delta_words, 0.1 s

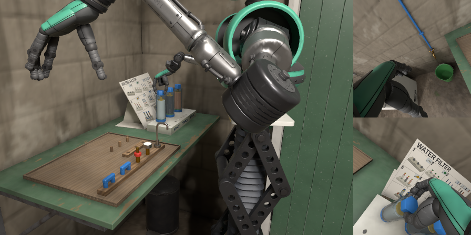R -85 326 1511, 0 100 0, -91 0 41, 32, tips 15 24 124, 24 72 125, 7 70 125, -10 40 60, -21 40 54. L -204 80 535, 0 100 0, 100 0 -8, 96, tips 15 12 123, 21 -106 124, 4 -106 125, -13 -107 122, -28 -104 102. Base. Camera 542, 0 30 95, 100 -1 0

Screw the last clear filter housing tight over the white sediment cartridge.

R left 1 up 1 cw 26 close 15t502519495i498488497m499490497r500501497l500500499 L right 0 B500500500
